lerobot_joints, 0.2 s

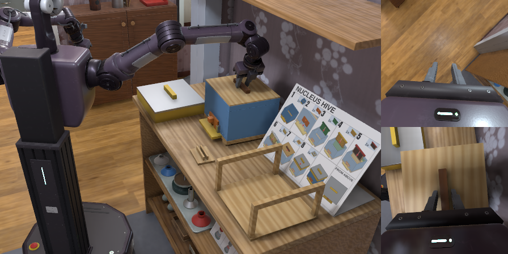R joints 19 131 -62 59 -64 76 25, 193 -737 214, 40 18 -90, 43 -91 0, 32. L joints 114 17 -120 68 -56 17 127, 687 91 96, 38 -14 -92, -34 -94 0, 34. Torso joints 601. Base. Camera -1256 -646 900, 85 7 -53, 9 -100 1
{"right_j1.pos": 18.7, "right_j2.pos": 130.6, "right_j3.pos": -61.8, "right_j4.pos": 58.8, "right_j5.pos": -64.1, "right_j6.pos": 76.2, "right_j7.pos": 24.8, "right_grip.pos": 29, "left_j1.pos": 113.9, "left_j2.pos": 17.0, "left_j3.pos": -120.2, "left_j4.pos": 68.2, "left_j5.pos": -55.8, "left_j6.pos": 16.5, "left_j7.pos": 127.2, "left_grip.pos": 31, "t1.pos": 600.6, "forward.pos": 0.0, "left.pos": 0.0, "turn_left.pos": 0.0}

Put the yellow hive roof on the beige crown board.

{"right_j1.pos": 16.3, "right_j2.pos": 132.1, "right_j3.pos": -61.6, "right_j4.pos": 58.1, "right_j5.pos": -63.9, "right_j6.pos": 79.0, "right_j7.pos": 24.8, "right_grip.pos": 29, "left_j1.pos": 113.9, "left_j2.pos": 17.0, "left_j3.pos": -120.2, "left_j4.pos": 68.2, "left_j5.pos": -55.7, "left_j6.pos": 16.5, "left_j7.pos": 127.2, "left_grip.pos": 31, "t1.pos": 600.6, "forward.pos": -0.1, "left.pos": -0.1, "turn_left.pos": 0.0}
